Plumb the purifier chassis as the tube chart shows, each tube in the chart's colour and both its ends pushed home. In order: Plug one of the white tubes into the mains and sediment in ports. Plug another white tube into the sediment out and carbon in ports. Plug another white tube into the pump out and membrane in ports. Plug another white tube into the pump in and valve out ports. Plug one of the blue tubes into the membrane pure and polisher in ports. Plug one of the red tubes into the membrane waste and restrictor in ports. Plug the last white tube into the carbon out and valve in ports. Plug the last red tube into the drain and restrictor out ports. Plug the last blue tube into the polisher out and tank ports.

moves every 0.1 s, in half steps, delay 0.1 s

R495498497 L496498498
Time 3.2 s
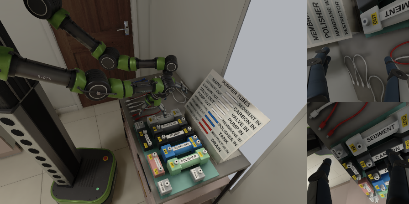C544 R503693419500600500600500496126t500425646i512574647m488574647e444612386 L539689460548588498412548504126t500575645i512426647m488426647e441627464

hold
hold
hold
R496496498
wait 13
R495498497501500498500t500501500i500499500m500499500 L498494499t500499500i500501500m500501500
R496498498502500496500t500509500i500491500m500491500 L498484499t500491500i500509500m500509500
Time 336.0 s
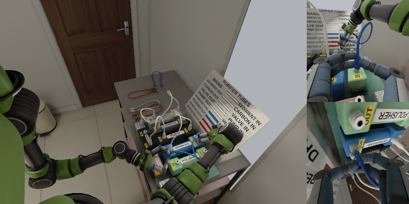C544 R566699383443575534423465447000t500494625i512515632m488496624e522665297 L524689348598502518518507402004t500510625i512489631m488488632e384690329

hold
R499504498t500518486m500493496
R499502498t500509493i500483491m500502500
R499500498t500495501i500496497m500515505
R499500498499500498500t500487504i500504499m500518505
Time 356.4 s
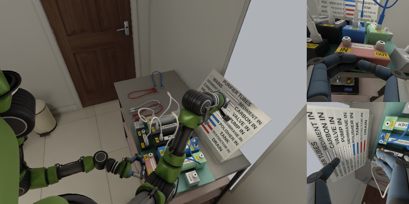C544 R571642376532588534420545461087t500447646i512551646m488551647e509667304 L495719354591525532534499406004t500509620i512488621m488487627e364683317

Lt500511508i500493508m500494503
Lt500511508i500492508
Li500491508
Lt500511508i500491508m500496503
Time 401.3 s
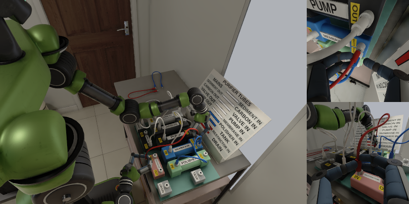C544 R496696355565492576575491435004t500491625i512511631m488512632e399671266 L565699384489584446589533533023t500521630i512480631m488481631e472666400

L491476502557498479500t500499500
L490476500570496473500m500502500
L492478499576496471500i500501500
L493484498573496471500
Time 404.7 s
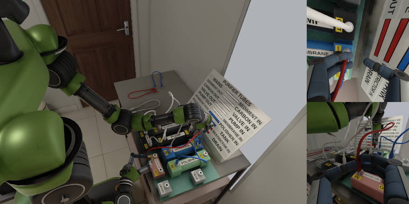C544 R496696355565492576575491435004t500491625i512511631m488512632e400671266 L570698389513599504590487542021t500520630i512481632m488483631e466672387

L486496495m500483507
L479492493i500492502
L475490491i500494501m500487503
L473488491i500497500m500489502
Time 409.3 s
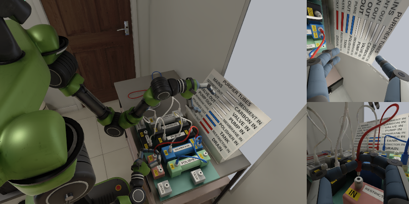C544 R507700364562485577577493436004t500491625i512511631m488512632e414681269 L563640393574568504561431540086t500552646i512449647m488449647e454679389

R498506501
R498508501
hold
hold
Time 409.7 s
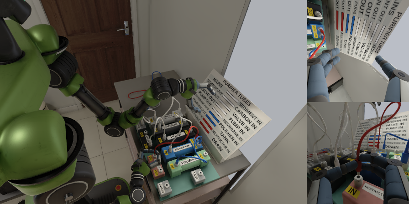C544 R507702365562487577577492437004t500491625i512511631m488512632e414681270 L563640393574568504561431540086t500552646i512449647m488449647e454679389

R497502500
R497504500
R497506500
hold
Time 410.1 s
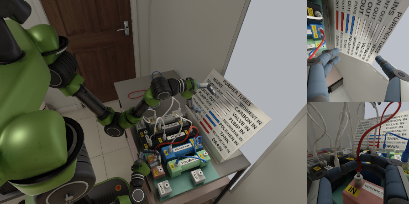C544 R507702365562487577577492437004t500491625i512511631m488512632e415681270 L563640393574568504561431540086t500552646i512449647m488449647e454679389

hold
hold
hold
R497502500
R497504500
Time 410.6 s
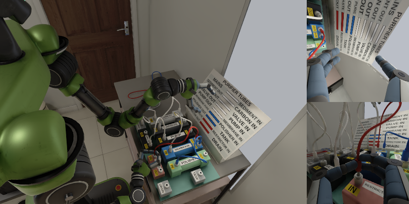C544 R507703365562487577577492437004t500491625i512511631m488512632e415681270 L563640393574568504561431540086t500552646i512449647m488449647e454679389

R497506500
hold
R497504500
R497506500t500515490i500484489m500482487
Rt500517488i500482488m500480486
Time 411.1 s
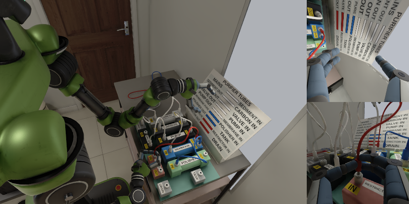C544 R507703365562487577577492437004t500491625i512511631m488512632e415681270 L563640393574568504561431540086t500552646i512449647m488449647e454679389

Rt500518486i500480486m500478484
hold
hold
R499510498
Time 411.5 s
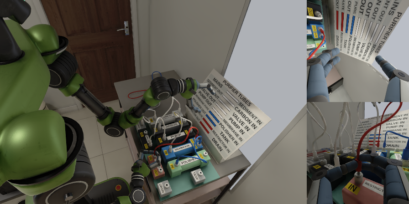C544 R507704365562487577577492437003t500491624i512511631m488512632e415681270 L563640393574568504561431540086t500552646i512449647m488449647e454679389

R499514498
R497518500
R496520498
R496520498
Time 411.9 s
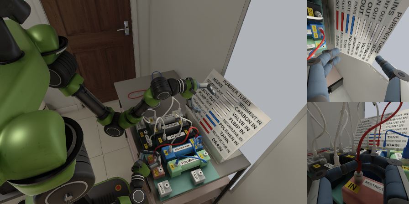C544 R507705365562487577577492437003t500491624i512511631m488512632e415681270 L563640393574568504561431540086t500552646i512449647m488449647e454679389

R498526497
R498530497 L500500500
R498534497498500501500
hold
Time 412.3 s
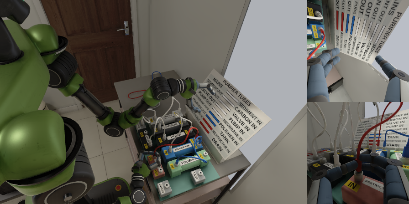C544 R507706365562486577577492437003t500491624i512511631m488512632e416682271 L562640393574567504561431540086t500552646i512449647m488449647e454679389

R498526497
hold
hold
hold
hold
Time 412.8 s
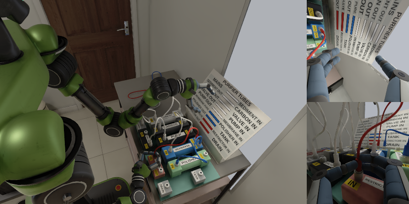C544 R507706365562486577577491437003t500491624i512511631m488512632e416682271 L562640393574567504561431540086t500552646i512449647m488449647e454679389

hold
R495518496498500501500
R495512496t500514490i500484488m500482487
R496506498500500500500t500502499i500495495m500494494
R496500498t500490504i500507499m500506498
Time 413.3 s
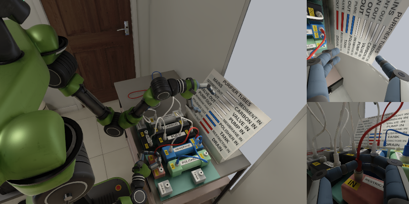C544 R507706365562486577577491437004t500491625i512512631m488513632e416682271 L563640393574568504561431540086t500552646i512449647m488449647e455679389

Rt500487505i500509499m500508498
R495498496t500486505i500509500m500509499
R486494485t500493502m500505500
R473496468t500498500i500502500
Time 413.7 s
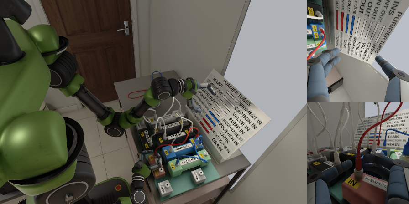C544 R507706365562486577577491437025t500478630i512521630m488520630e416682271 L563640393574568504561431540086t500552646i512449647m488449647e455679389

R458492449
R450486440
R454480444
R462482458
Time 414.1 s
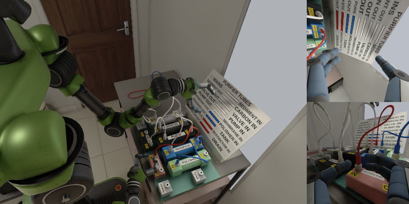C544 R500705356562486577577491437027t500477629i512522630m488521630e405677273 L563640393574568504561431540086t500552646i512449647m488449647e455679389

R478486474
R487492487
hold
hold
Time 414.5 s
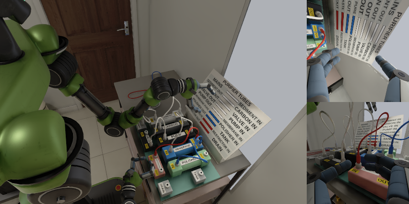C544 R498703353562486577577491437027t500478629i512522630m488521630e401675275 L563640393574568504561431540086t500552646i512449647m488449647e455679389

hold
R485486494 L497478500t500497500i500504500m500504500
R473470491500498500500 L494460502t500489495i500512494m500512494
R454446496498492507500 L484444518495498504500t500489494i500512493m500512493
R443428509494480518500 L468444540488496507500t500487487i500513486m500513486
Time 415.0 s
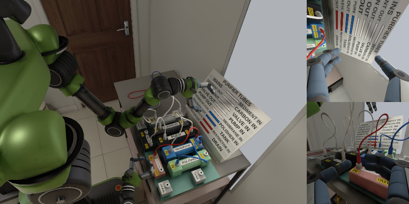C544 R496702352562486577577491437027t500478629i512522630m488521630e399674275 L563638393574568504561431540076t500548645i512454645m488454646e456678389

R445416533487466533500 L447472575478492514500t500488487i500512488m500512488
R453412557480454543500 L426508603471488518500t500489491i500511492m500511492
R460408572475444550500 L413540623466486521500t500490496i500510497m500510497
R464404574471440553500 L407558628464484523500t500491499i500506500m500506500
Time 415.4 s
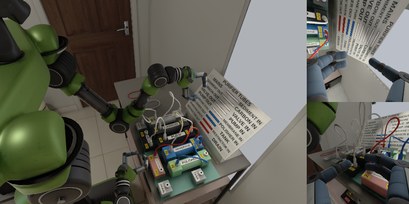C544 R487688357548502588588502452027t500478629i512522630m488521630e399672270 L555633405569573499563441550040t500530630i512472631m488472631e459676396

R468398573465440553500 L406568629466484524500i500505500m500505500
R468396570461440551500 L403572626467484523500t500497498i500502499m500503499
R473394569456442547500 L400574626470482523500t500491495i500508497m500508497
R474390568450444544500 L399574624470482523500t500499500i500501500m500501500
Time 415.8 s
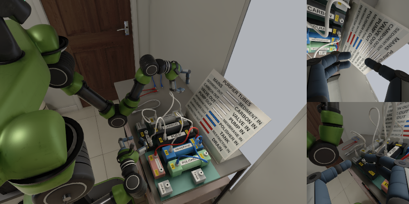C544 R482673369513527595596522480027t500478629i512522630m488521630e422685274 L540644425560580490565460565027t500522629i512478630m488479630e451680407

R480386566443450537500 L401574623470482521500
R484384564437454529500 L402574622470482521500
R490384571430468521500 L401576620472482519500t500502501
R494388586427484517500 L400576619472482519500
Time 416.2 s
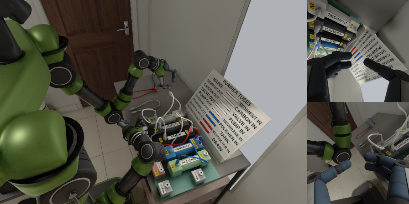C544 R479657380481554582593538497027t500478629i512522630m488521630e460691298 L525656444552584482561478576025t500521629i512479630m488479630e441683414

R497400606428508515500 L397578618472482519500
R499418625434530516500 L394578618471482518500
R500442640445550515500 L391578618471482518500
R502466646455562514500 L391576618469482516500
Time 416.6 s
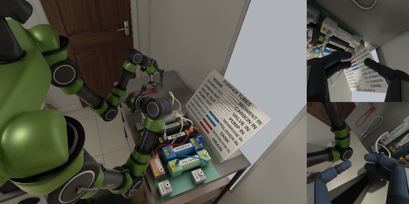C544 R479643396477579557589541479027t500478629i512522630m488521630e480678329 L509668463545585473555497583026t500522629i512479630m488479631e433684420

R509490648465572510500 L392576615471482515500
R513508647471576508500 L393576614471482515500
R517520639476574506500 L398572607474482512500
R516526627481570502500 L404568598476482511500
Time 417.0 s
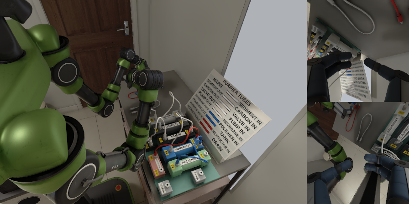C544 R480641420490589544571537441027t500478629i512522630m488521630e477670344 L493681481542583463546515587026t500522629i512479630m488479631e427683427

R515528607486560501500 L417558582479486509500
R513526589489552499500 L429548568483488508500
R512522567493540498500 L445534550486490505500
R510518548496530498500 L460526534491492505500
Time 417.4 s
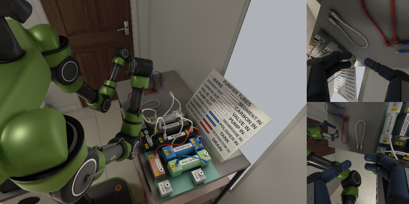C544 R482645437502593537548532418027t500478629i512522630m488521630e472666352 L480690494541580457539528588026t500522629i512479630m488479631e423681432

L475514520
R504506512
R501502502500504497500
hold
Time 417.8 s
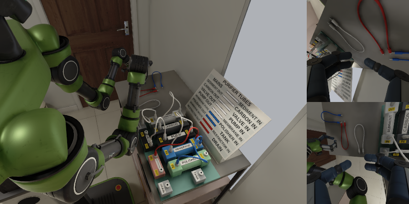C544 R483647442506593535540530413027t500478629i512522630m488521630e471665353 L476693498541579455536531588026t500522629i512479630m488479631e422681434

hold
hold
hold
hold
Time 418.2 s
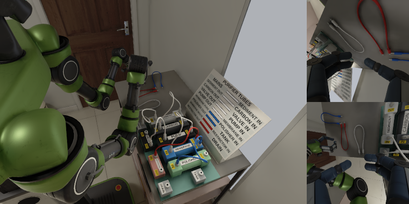C544 R483647442507593535540530413027t500478629i512522630m488521630e470666353 L476693498541580455536531588026t500522629i512479630m488479631e422681434

hold
R501500494 L501498494
hold
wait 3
B497502501
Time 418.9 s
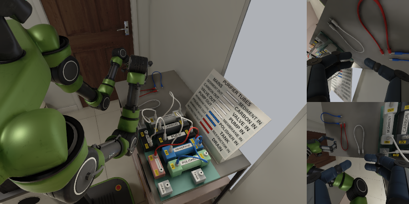C544 R484647442507593535540530413027t500478629i512522630m488521630e470666353 L476693498541580455536531588026t500522629i512479630m488479631e422681433

B488509503
B475518505
R489496499500500500500 B466525507
B465525508
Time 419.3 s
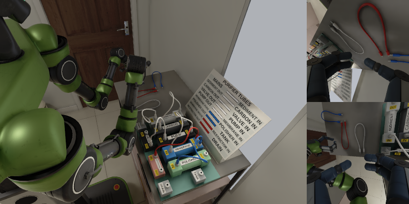C544 R476648444506593535540530414027t500478629i512522630m488521630e459666356 L468693500541580456535531588026t500522629i512479630m488479631e410681436

B473520506
R508500497 B487510503
hold
hold
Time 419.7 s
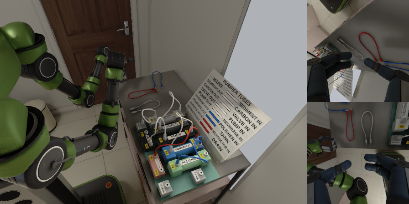C544 R458647448507593535542529414027t500478629i512522630m488521630e451666358 L450692504543579456534531589026t500522629i512479630m488479631e400681438

L512500496
hold
hold
hold
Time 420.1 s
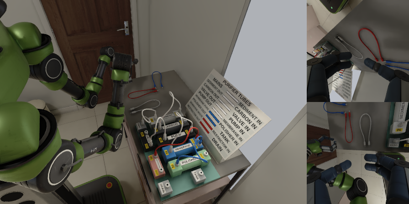C544 R464647447506593535542530414027t500478629i512522630m488521630e451666358 L454693503542580456534531589026t500522629i512479630m488479631e401681438

hold
hold
hold
hold
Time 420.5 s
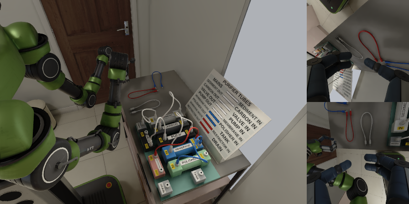C544 R462647448506593535542530414027t500478629i512522630m488521630e451666358 L453693504542580456533531589026t500522629i512479630m488479631e401681438

hold
hold
R497516500497500500500
R500538500491500502500 L500498497
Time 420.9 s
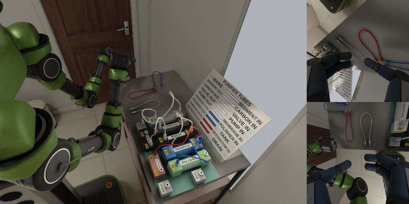C544 R462647448506593535542530414027t500478629i512522630m488521630e451666358 L453693504542580456534531589026t500522629i512479630m488479631e401681438

R501572502485500504500
R500602503479500505500
R496632505474498505500
R496652505471498504500
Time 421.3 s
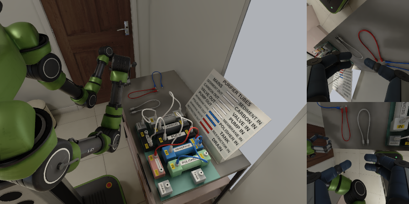C544 R462659448504596527541523412027t500478629i512522630m488521630e450668356 L453693504542580456533531589026t500522629i512479630m488479631e401681438

R495662504469498505500
R497666502469500505500
R496658501472500506500
R497644500478500504500
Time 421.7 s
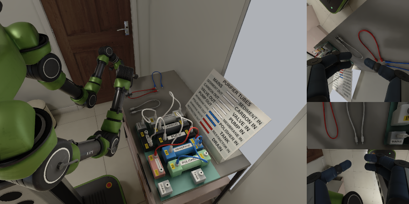C544 R462684449501599511542509410027t500478629i512522630m488521630e449671353 L453693504542580456533531589026t500522629i512479630m488479631e401681438

R496624498484500502500
R498604497
R498576497
R499552496
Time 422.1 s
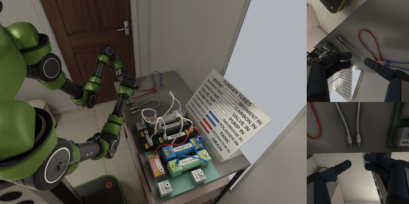C544 R461704449500600502541502409027t500478629i512522630m488521630e448672351 L453693504542580456533531589026t500522629i512479630m488479631e401681438

R500530497
R500516497
R499506498
hold
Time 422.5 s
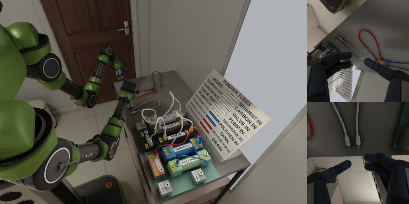C544 R461709449500600502541502409027t500478629i512522630m488521630e448673350 L453693504542580456533531589026t500522629i512479630m488479631e401681438

hold
hold
R509510498t500502500i500497500m500498500
R520522503t500505498i500496499m500496499
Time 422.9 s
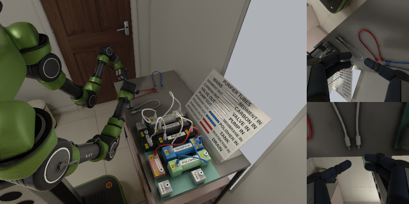C544 R461709449500600502541502409026t500478629i512521630m488521630e448673350 L453693504542580456533531589026t500522629i512479630m488479631e401681438

R536542508t500502500i500498500m500498500
R546556511500500503500t500506497i500496498m500496498
R546564511t500499501i500500501m500500501
R537562510i500501501
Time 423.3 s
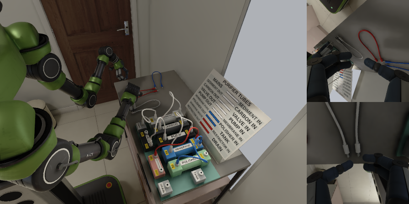C544 R468717451499600501542501409018t500483627i512517629m488518629e451671352 L453693504542580456533531589026t500522629i512479630m488479631e401681438

R525554507
R513544500
R504534499
R500526497
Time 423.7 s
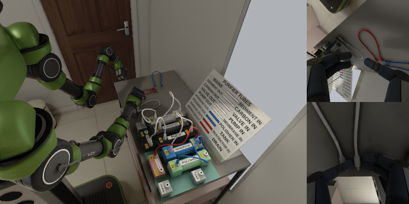C544 R471725452498600501542502409022t500480629i512519631m488519631e452670353 L453693504542580456533531589026t500522629i512479630m488479631e401681438

R500518497
hold
hold
hold
Rt500503501i500496500m500496500 L500498497
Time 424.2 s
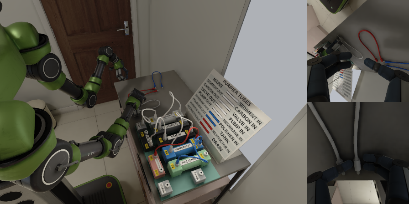C544 R471727452499600502542502409021t500480629i512519631m488519631e452670353 L453693504542580456534531589026t500522629i512479630m488479631e401681438

Rt500504501i500495500m500495500 L501498494
Rt500504501i500495500m500495500 L502498493
Rt500504501i500495500m500495500 L501498492
Rt500504501i500495500m500495500 L503498490
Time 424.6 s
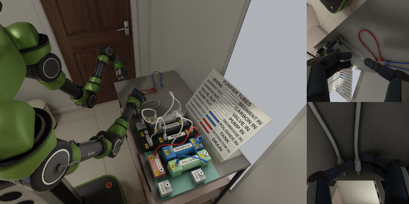C544 R471727453499600502542502409013t500484629i512514631m488514631e452670353 L453693503542580456534531589026t500522629i512479630m488479631e401681438

Rt500500501i500495500m500498500 L503498490
R498502494t500501500i500499500 L503498488
R498498494t500508495i500495497m500494496 L503498488
R498482494t500515490i500490494m500489493 L505498486
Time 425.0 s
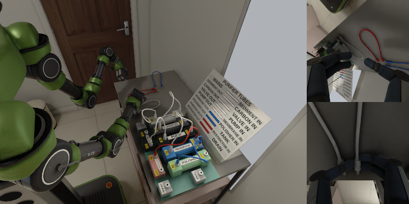C544 R471727453499600502542502409010t500485629i512511631m488512631e452670353 L454693502542580456533531589026t500522629i512479630m488479631e401681437

R499458496t500519486i500486490m500484490 L505498486
R499418498t500514491i500488493m500487493 L505496484
R499386498502498499500t500511493i500490494m500489494 L504496482
R498366497502484486500t500511494 L506498481
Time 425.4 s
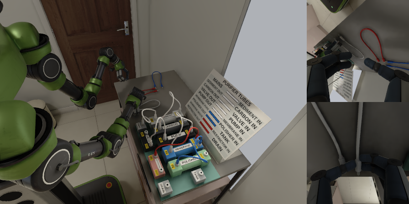C544 R471720452499600502542502409006t500489627i512511630m488512630e452670353 L455693500542580456533531589026t500522629i512479630m488479631e401682435

R498364497503466470500 L507498480
R496372498502450456500t500512493i500489494m500488494 L507498480
R494380499504440448500t500514491i500488493m500487493 L507498480
R497386500503436443500t500515490i500487492m500485492 L509498478
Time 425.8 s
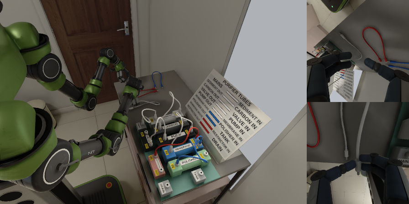C544 R471700452513599504557496418006t500488627i512511630m488512630e450668356 L456693497542580456533531589026t500522629i512479630m488479631e401683433

R498388501504434442500t500516489i500486491m500485491 L508498477
R504392502503434440500 L509498476
R506394505503434440500 L509498476
R509394508502434439500 L509498478
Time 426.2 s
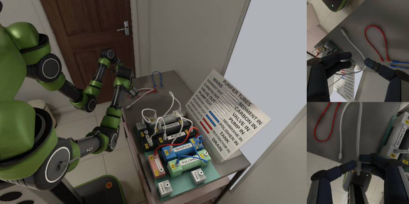C544 R472682453540590516578476442005t500489627i512511630m488512630e447667358 L458693494542580456533531589026t500522629i512479630m488479631e401684431

R511394512502434439500 L507498480
R516396515502434439500 L507496480
R519398519500434440500 L507498480
R523400521500434440500 L507498480
